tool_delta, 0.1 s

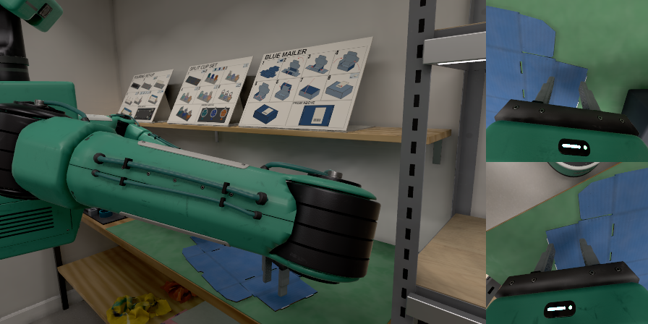R 61 431 703, -4 100 7, -53 -8 85, 50. L -161 430 1063, 6 100 -7, -52 9 85, 50. Base. Camera 473, -1 19 98, 100 3 0

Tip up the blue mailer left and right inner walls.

R466477498500500500500 L466523498500500500500 B500500500
